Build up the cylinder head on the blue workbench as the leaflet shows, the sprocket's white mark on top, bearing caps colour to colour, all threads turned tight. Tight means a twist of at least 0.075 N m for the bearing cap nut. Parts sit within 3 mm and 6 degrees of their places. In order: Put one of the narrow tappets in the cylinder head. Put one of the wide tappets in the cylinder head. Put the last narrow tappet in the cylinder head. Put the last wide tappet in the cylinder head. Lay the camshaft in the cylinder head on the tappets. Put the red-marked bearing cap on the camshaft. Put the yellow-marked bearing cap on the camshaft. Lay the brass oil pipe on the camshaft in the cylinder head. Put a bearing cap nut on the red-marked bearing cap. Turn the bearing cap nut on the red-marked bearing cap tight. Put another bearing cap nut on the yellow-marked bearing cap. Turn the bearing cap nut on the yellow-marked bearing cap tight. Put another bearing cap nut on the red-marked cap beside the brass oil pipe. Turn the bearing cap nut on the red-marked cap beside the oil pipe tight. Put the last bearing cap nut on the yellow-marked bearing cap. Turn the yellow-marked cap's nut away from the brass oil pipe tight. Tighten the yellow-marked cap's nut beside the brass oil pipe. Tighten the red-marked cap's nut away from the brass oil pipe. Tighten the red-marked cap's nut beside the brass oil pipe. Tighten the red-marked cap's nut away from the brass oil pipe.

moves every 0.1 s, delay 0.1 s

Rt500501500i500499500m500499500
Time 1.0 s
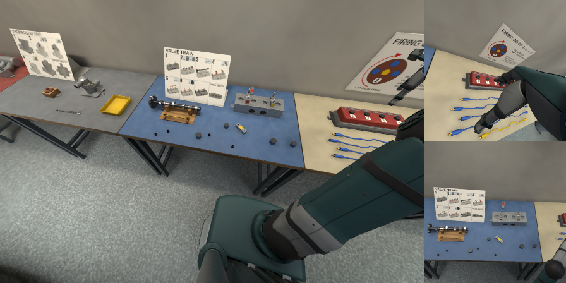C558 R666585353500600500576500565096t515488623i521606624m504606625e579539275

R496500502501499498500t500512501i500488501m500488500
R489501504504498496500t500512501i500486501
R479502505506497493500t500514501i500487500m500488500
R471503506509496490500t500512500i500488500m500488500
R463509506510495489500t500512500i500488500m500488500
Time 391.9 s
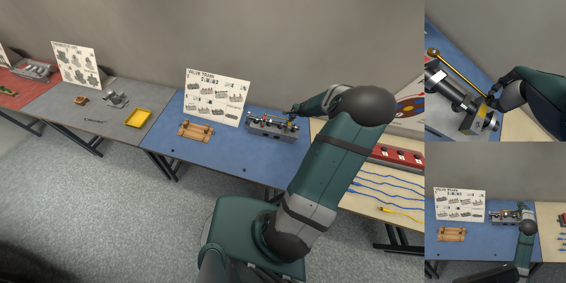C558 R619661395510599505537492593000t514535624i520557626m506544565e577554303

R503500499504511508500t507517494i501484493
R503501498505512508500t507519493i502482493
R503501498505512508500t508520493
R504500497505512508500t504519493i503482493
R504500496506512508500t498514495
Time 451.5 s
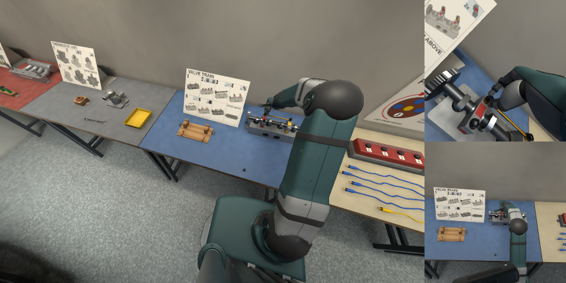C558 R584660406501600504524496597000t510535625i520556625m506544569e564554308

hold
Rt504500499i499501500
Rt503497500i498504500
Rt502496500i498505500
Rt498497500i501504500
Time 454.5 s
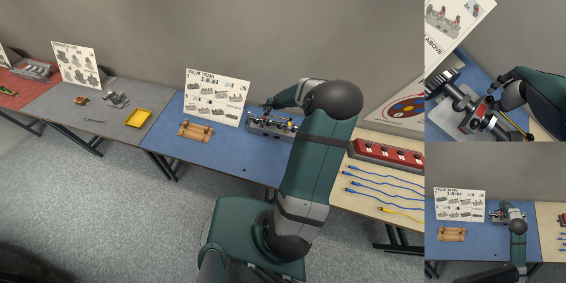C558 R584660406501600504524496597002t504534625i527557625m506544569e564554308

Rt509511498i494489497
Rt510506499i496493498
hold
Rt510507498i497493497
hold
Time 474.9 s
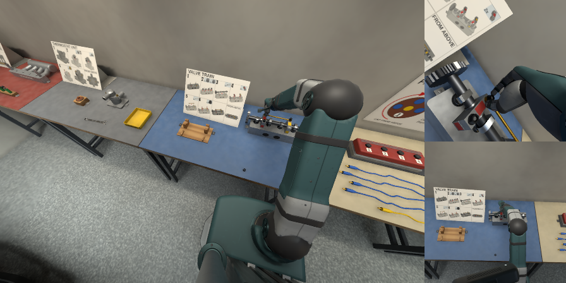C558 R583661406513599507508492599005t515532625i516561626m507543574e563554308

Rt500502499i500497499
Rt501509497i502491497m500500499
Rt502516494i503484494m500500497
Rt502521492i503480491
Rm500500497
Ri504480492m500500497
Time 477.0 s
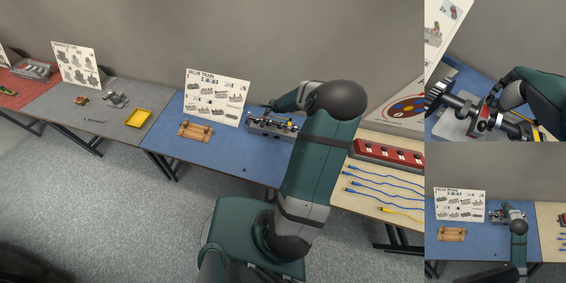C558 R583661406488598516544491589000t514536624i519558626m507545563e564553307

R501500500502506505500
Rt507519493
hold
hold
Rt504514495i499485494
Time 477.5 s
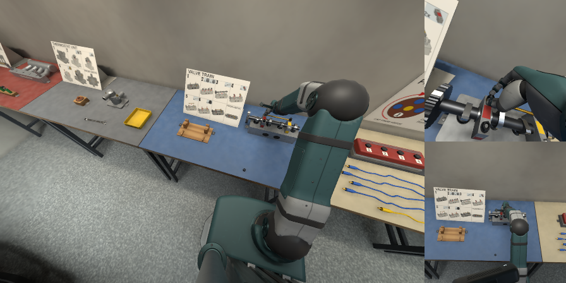C558 R584661406482596520553492584000t516536624i519558626m507545563e565553307

Rt501504499i500496499
Rt499499500i501501500
Rt499497500i502503500
Rt499495500i501505500m500500501
Rt499492499i499508499m500499505
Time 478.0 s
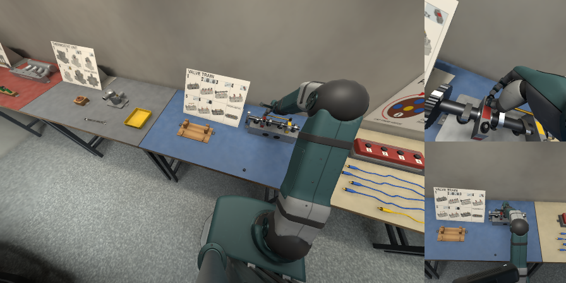C558 R584661406482596521553492585004t517534625i519560626m507545563e565553307

Rt499494500i498506500m500498507
Rt499497500i497503500m500499507
R500500500500499499500i498500500m500500506
R499499500498495496500
R499498501496492493500
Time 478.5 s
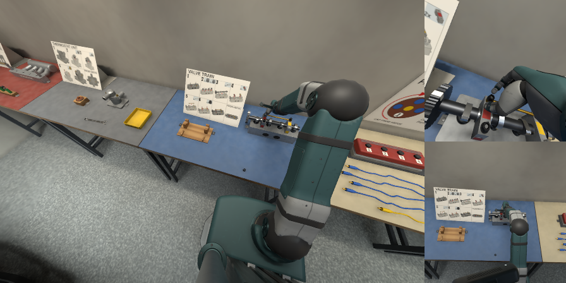C558 R584661406483596520552491585013t515527624i516567626m507543571e565553307

R499497501496490492500m500501501
R499499501496489492500i499500500
R498499501496489491500
R498500501497489492500
R498500501498490492500
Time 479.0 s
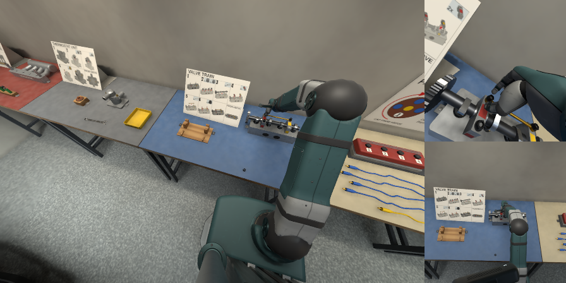C558 R584660406494599511535491593013t515527624i515567626m507544574e564553307

R499500500498490492500
R499500500498489491500
R498500500498489491500
R498500500498490492500
R498500500499490491500
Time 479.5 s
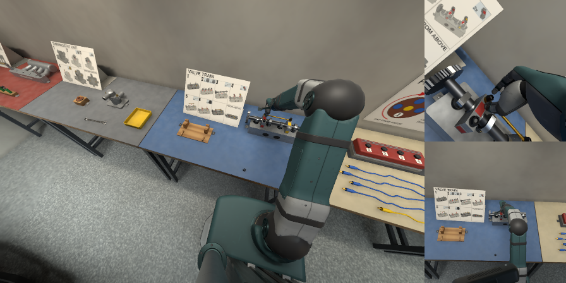C558 R583660406508599508515491598013t515527624i515567626m507544574e563554307

R498501500500489491500
R498501500500490492500
R499501500500494495500
hold
hold
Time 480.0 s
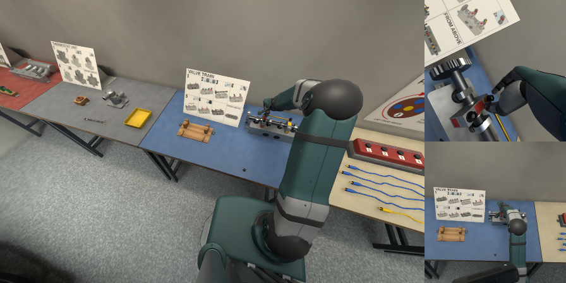C558 R583661406521597509497491600013t515527624i515567626m507544574e563554307

Rt500502500i500498500
Rt500505500i501494500
Rt500505500i501494500
Rt500505500i501494500
Rt500504500i500494500
Rt500504500i500494500
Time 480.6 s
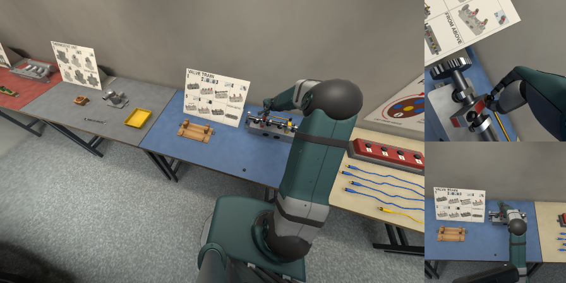C558 R583661406521597509497491600005t515532624i516561626m507544574e563554307

Rt500504499i500494498
Rt501512496i502487495m500500498
Rt502520492i504480491m500500497
Rt502521492i504479491m500500497
Rt502521492i504478491m500500497
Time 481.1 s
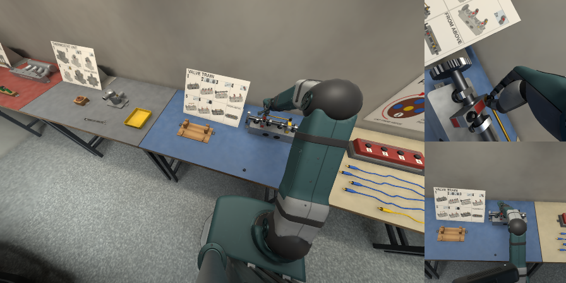C558 R583661406521597509497491600002t515534624i516558626m507544572e563554307

Rt502519493i502481492m500500497
Rt501520492i503479491m500500497
R504499499t499518493m500500497
R504500500500503503500m500500497
R504500500500508506500m500500497
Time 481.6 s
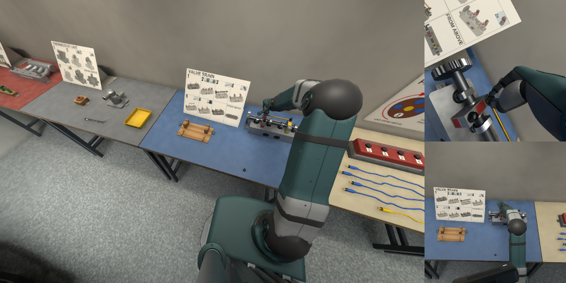C558 R583661406521597509497491600000t518537623i519556625m507544567e563554307

R505500500500510509500
R505500500500511509500t500518493m500501497
R505500499501511509500
R506500499502511509500
R506500499502511509500
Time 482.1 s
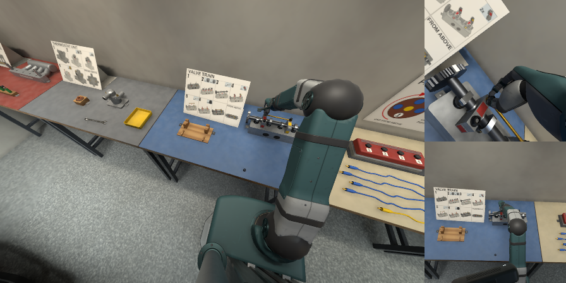C558 R583661406508599507514492599000t516537623i519555625m507545563e564554307

R505500499502511509500
R505500499502511509500
R505500498503511508500
R505500498503511508500t502518493
R505500498504511509500
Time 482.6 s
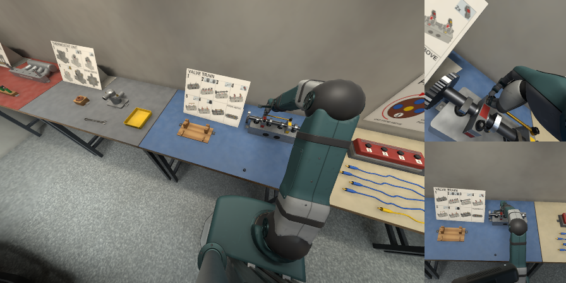C558 R583661406494599511535492593000t516537623i520555625m507545563e564554307

R505500498504511509500
R505500497504511508500
R505500498504508506500
R504500498502504503500
Rt503518493
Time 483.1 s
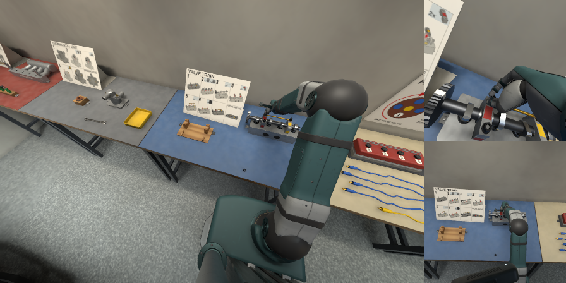C558 R583661406483597520552492585000t517537623i520555625m507545563e565553307

hold
R501500499
hold
hold
hold
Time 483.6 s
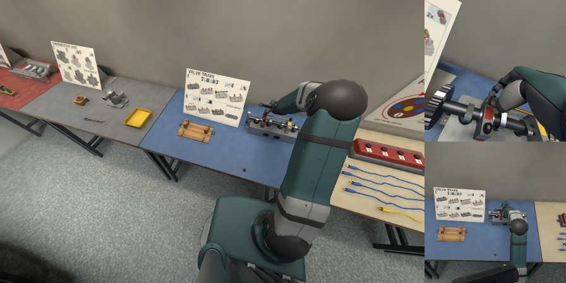C558 R583661406482596520552492585000t518538623i520555625m507545563e565553307

hold
R501500500500500500500
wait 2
Rt498514494
hold
Rt497510495i501487494
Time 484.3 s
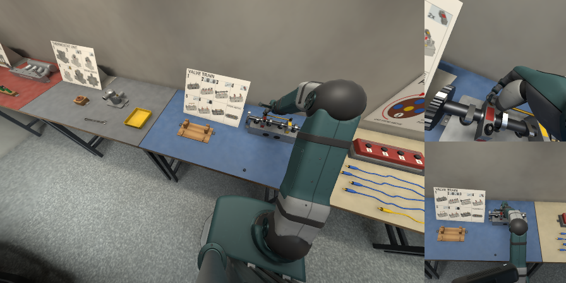C558 R583661407482596520552492585000t521544621i519550623m507545563e565554307

Ri501488494
Rt496504496i497494496m500499502
R502499499t495493500i492507501m500499507
Rt494483502i491518503
Rt494481503i495522504m499500506
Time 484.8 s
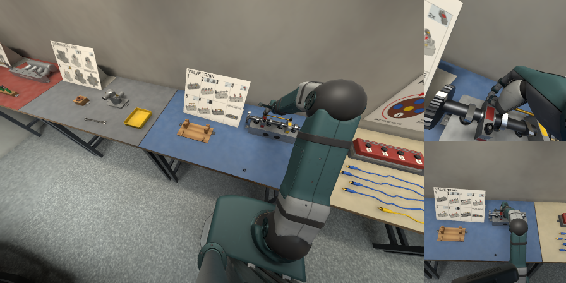C558 R583661406482596520552492585000t519539621i520552623m507544567e565554307

Rt496485502i496518502m499500506
Rt499495501i498507501
Rt500500501i499500500m500500502
Rt501503501i500497500m500500501
R502498500499497498500
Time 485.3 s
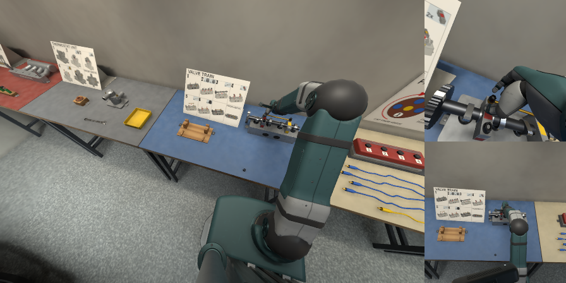C558 R583661406482596520552492585019t514523624i515571627m506544574e564553307

R503497499497494495500
R502497500496492493500t500501500
R500499500496491493500t500501500
R499500501496490492500
R499500501497490492500t500501500
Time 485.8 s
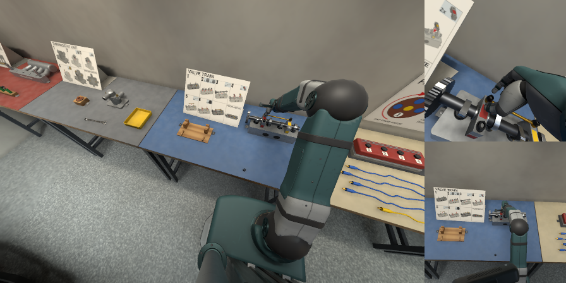C558 R584660406490599513541492591016t515526625i515570627m506544574e564553307

R499499501498491493500
R498499500498491493500
R498500500498491493500t500501500
R498500500498491492500
R499501500498491492500
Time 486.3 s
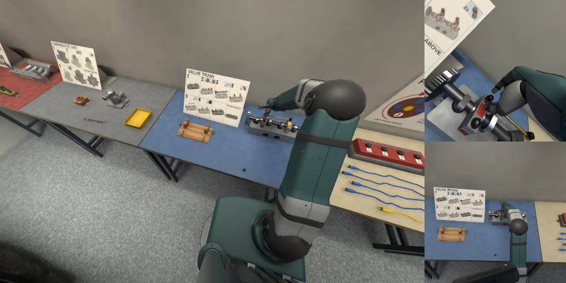C558 R584660406502600508523491597015t515527625i515570627m506544574e564554307

R499501500498491493500
R499501500499494495500
hold
hold
R500500500500500500500t500504500i500495500
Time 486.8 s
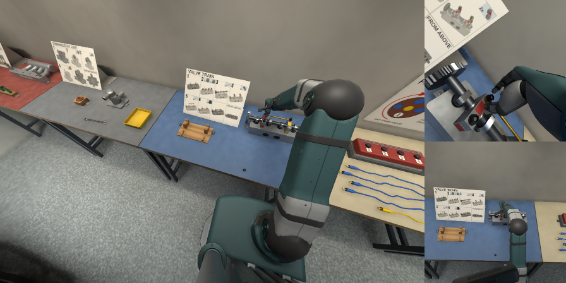C558 R584661406510599507512492599014t515527625i515570627m506544574e563554307

Rt500505500i500493500
Rt500505500i500493500
Rt500505500i500493500
Rt500504500i501493500
Rt500505500i501493500
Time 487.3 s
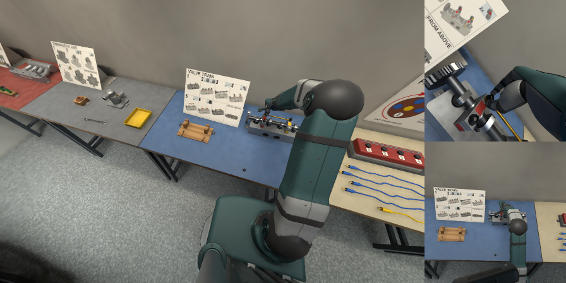C558 R583661406510599507512492599004t515533625i515561627m506544574e563554307

Rt500503499i501494498
Rt501511496i502486495m500500498
Rt502518493i504479491m500500497
Rt502521491i504476489m500500497
Rt502520492m500500497
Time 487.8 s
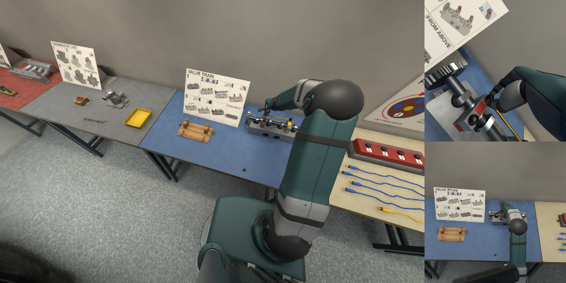C558 R584661406510599507512492599000t514536624i520557626m506544572e563554307

Rt505520493m500500497
Rm500500497
Rt507520492m500500497
hold
Rt506517494i501480492m500500498
Rt502507498i500492497m501500500
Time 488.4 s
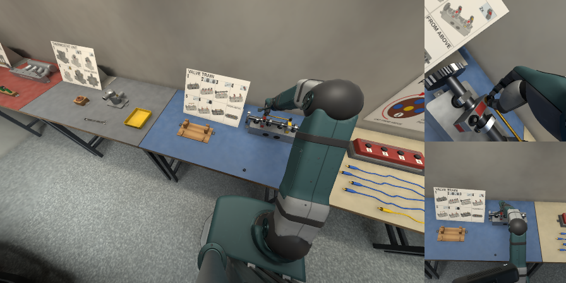C558 R583661406510599507512492599000t513536624i518557626m506544567e563554307

Rt499500500i502500500m500500501
Rt499497500i502502500
Rt500495500i501504500
Rt501491500i500508499m500500502
Rt501494500i498508499
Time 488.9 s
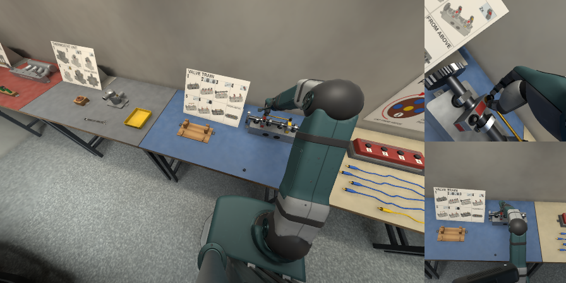C558 R583661406510599507512492599005t513532624i517560626m506544568e563554307

Rt502497500i499505499m500501503
Ri499501500m500500502
R499499500500498498500i499499500m500500502
R498499500500495496500m500500502
R498500500500494495500m500500502
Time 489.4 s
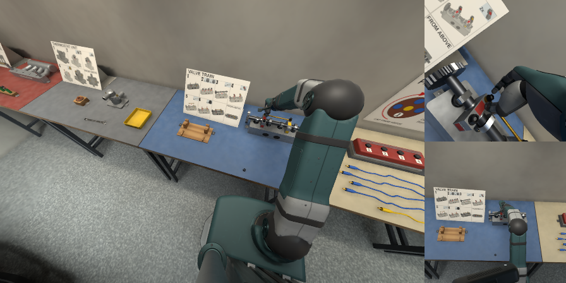C558 R583660406511599507511491599014t515527624i516567625m506544571e563554307

R499501500500495495500m500500502
R500501500500496497500
Rm500500502
hold
hold
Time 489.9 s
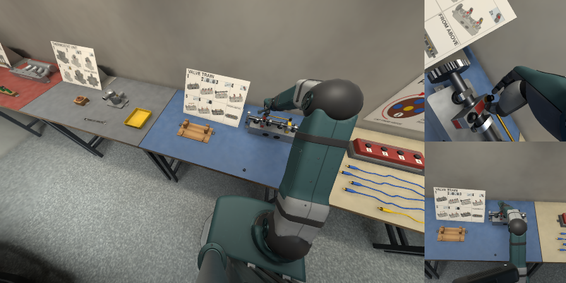C558 R583661406517598508502491600013t515527624i515567625m506544574e563554307

Rt500504500i500496500
hold
Ri500496500
Rt500503500i500495500
Rt500503500
Rt500503500i500495500
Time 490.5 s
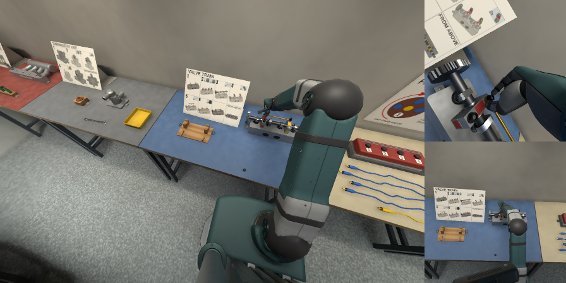C558 R583661406517598508502491600007t515531624i515562625m506544575e563554307

Rt500503500
Rt500503501i500500499
Rt500501500i500497499
Rt501508497i502489496m500500498
Rt501515494i503481493m500500497
Rt502519492i504477491m500500497
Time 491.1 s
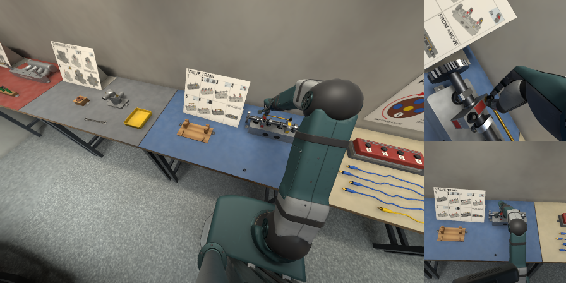C558 R583661406517598508502491600001t515535624i516558625m506544574e563554307

Rm500500497
Ri504479491m500500497
Rm500500497
Rm500500497
hold
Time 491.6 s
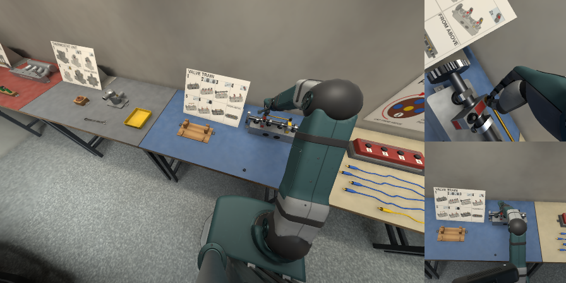C558 R583661406517598508502491600000t514535623i516557625m506544569e563554307

R500500499500502502500m500500497
R501500499500506505500
R502500500500510508500t504519493m500500497
R502500499501511510500
R502500499501512510500m500501497
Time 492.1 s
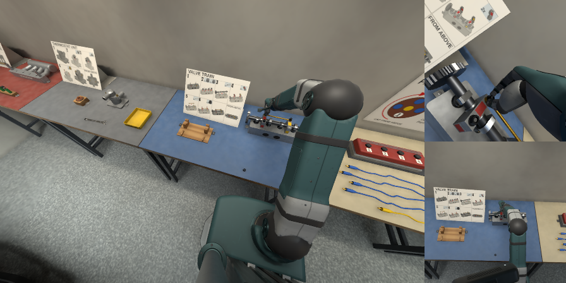C558 R583661406509599507513491599000t514535623i516557625m507544565e563554308

R502501499502511509500
R502500499502511509500
R502500499503511509500
R502501499503512509500
R502501498504511509500
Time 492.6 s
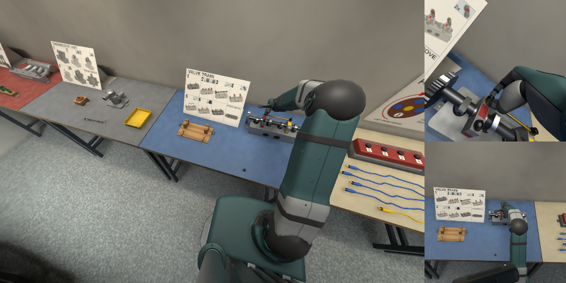C558 R583661406494599511534491594001t514535623i516557625m507545563e564554307

R501501498504511509500
R501501498504511509500
R501501498504510508500
hold
hold
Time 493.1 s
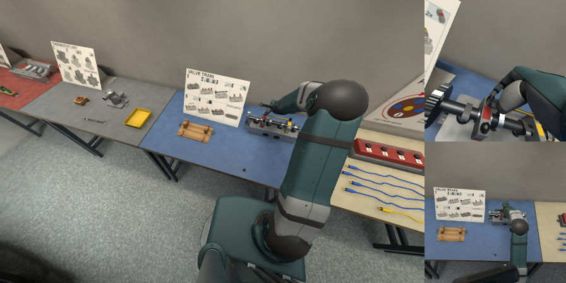C558 R584661406482596520552492585001t514535623i516557625m507545563e565553307

Rt505516494i503483493
Rt502507498i501493498
Rt500499500i500501500
Rt499497500i499502500
Rt499495500i499504499
R501500500t500494500i499506499m500499504
Rt501495501i499506500
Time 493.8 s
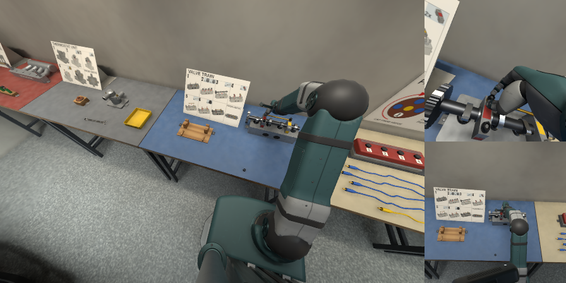C558 R584661406482596520553492585007t514532623i516561625m507545563e565553307

Rt501498501i499503501m500499507
Rm500500504
R499499501498497498500i500499500
R499498501496493495500m500500502
R499498501495490493500
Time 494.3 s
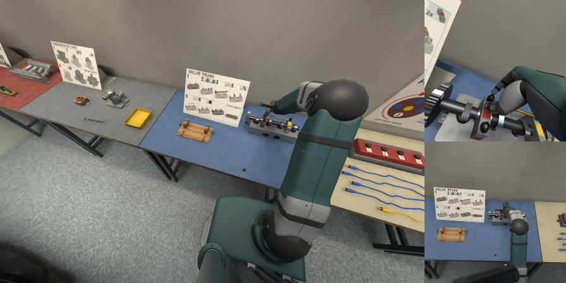C558 R584661406484597518550492586011t515528624i515566626m507544569e565553307

R498498501494489492500m500500502
R498499502494489493500m500500502
R498499502494490493500m500500502
R499500501495490493500m499500502
R499500501495489493500
